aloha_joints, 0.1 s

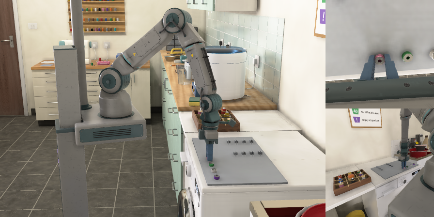R joints 34 43 -12 115 21 23 -49, 384 -317 25, 0 0 -100, -25 -97 0, 19. Torso joints 604. Base. Camera -198 -1643 624, 27 93 -27, 96 -28 0
[0.599, 0.759, -0.213, 2.009, 0.370, 0.410, -0.848, 0.18, 0.604, 0.000, 0.000, 0.000]

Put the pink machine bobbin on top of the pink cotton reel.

[0.564, 0.686, -0.247, 2.024, 0.346, 0.470, -0.820, 0.00, 0.605, 0.000, 0.000, 0.000]
